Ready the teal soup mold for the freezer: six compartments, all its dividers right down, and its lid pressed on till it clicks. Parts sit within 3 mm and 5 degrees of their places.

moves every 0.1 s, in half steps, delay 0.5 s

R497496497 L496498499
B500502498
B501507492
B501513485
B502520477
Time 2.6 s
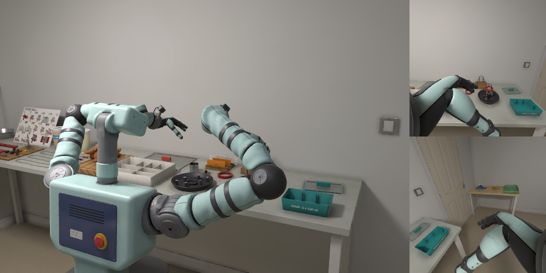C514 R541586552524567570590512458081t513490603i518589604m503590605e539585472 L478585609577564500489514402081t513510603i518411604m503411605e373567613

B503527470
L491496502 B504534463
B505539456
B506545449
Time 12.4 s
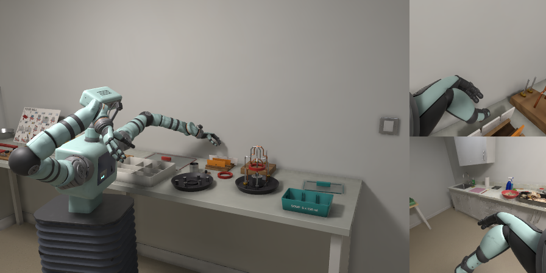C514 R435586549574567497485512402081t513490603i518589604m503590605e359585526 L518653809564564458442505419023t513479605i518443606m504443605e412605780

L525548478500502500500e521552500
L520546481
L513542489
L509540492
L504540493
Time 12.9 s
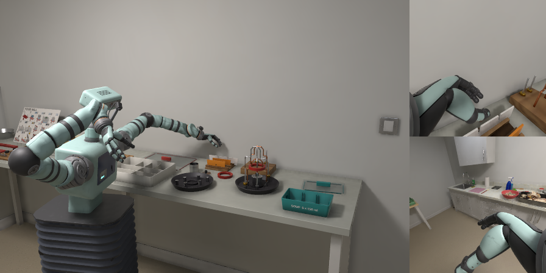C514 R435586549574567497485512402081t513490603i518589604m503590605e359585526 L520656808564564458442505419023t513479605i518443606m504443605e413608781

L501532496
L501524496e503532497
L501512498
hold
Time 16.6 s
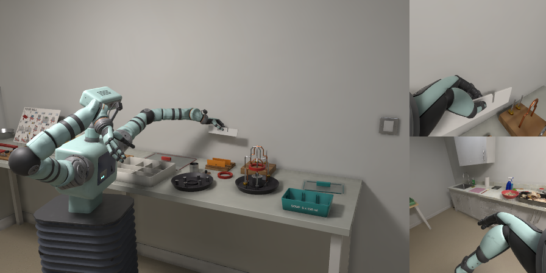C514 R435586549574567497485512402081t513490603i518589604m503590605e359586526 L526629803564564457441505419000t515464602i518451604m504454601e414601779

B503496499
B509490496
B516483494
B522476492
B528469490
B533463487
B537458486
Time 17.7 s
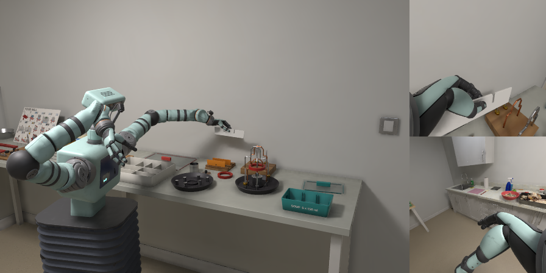C514 R439586535574567495483512402081t513490603i518589604m503590605e363586514 L537629787563564456439505421000t515464602i518451604m504454601e425601765

B545450483
B543451483
B541454484
B537458486
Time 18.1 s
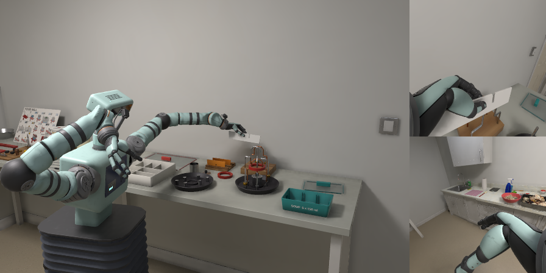C514 R448586509574567492478512403081t513490603i518589604m503590605e370586492 L557628756561564453436505424000t515464602i518451604m504454601e443601740

B533463488
B528468489
B523475491
B517481493
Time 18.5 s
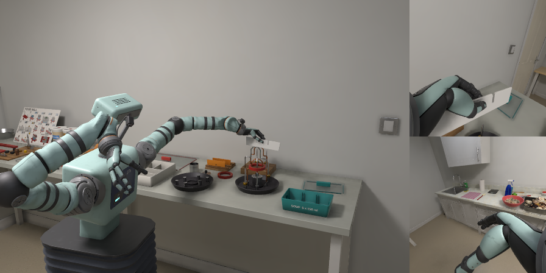C514 R456586475573567487473512405081t513490603i518589604m503590605e378586461 L580629716558564450431505428000t515464602i518451604m504454601e467601703

B511488496
hold
hold
hold
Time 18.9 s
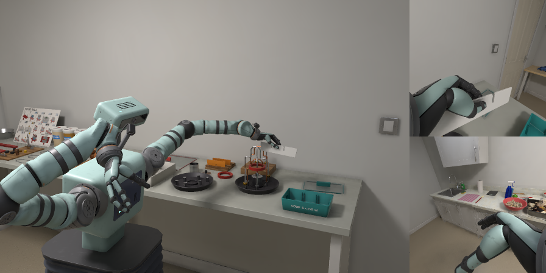C514 R460587455573567485470512405081t513490603i518589604m503590605e380586447 L591628692556564448429506430000t515464602i518451604m504454601e476601687

L506500485501498498500
L520498458502496499500
L531496436503492497500
L535498423504490495500
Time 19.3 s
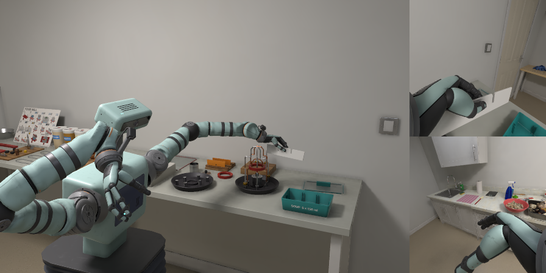C514 R461587448573567484468512406081t513490603i518589604m503590605e382586440 L596628682556564447428506431000t515464602i518451604m504454601e481601679

L539496415504490495500
L541496414504488495500
L541500414504486493500
L541510416504488493500
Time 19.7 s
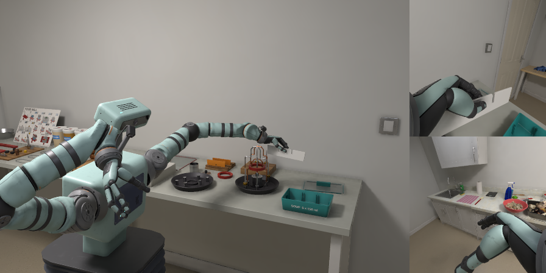C514 R461586449572567484468512406081t513490603i518589604m503590605e382586440 L598629678557564449430507429000t515464602i518451604m504454601e483602678

L533536428504490493500
L524564446504492495500
L512582472
L502590492
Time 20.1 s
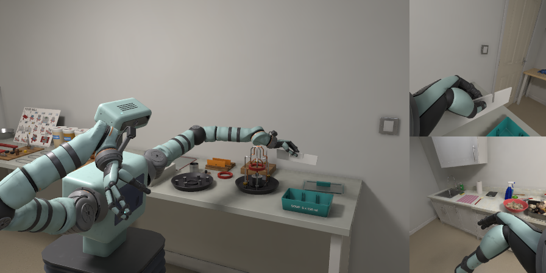C514 R461586449573567484468512406081t513490603i518589604m503590605e382586440 L608629660564563456436511424000t515464602i518451604m504454601e493607672

L498586501
L496572501
L496552501
L498534499
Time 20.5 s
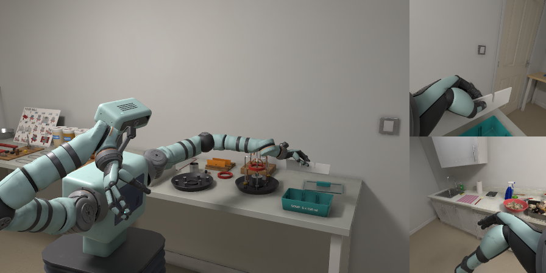C514 R461586448572567484468512406081t513490603i518589604m503590605e382586440 L615637646569562462442515420000t515464602i518451604m504454601e500613666

L498514499e506502493
hold
hold
hold
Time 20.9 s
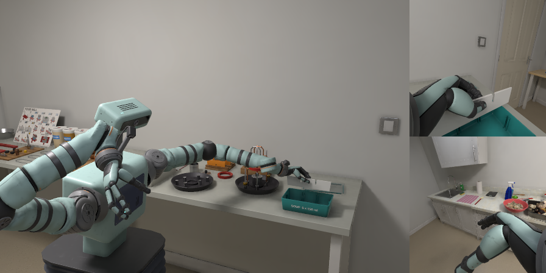C514 R461586449573567484468512406081t513490603i518589604m503590605e382586440 L615658645569561462442515420000t515464602i518451604m504454601e502623665

hold
hold
hold
L499496498
